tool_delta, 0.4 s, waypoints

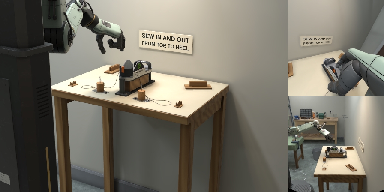R -134 394 1772, 5 91 40, 99 -11 11, 38, tips 19 17 149, 19 96 150, 7 52 90, -13 48 80. Base. Camera 1380, 0 33 95, 100 -1 0

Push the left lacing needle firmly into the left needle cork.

R501533482513488471509t500493500i500506500m500499499r500500500
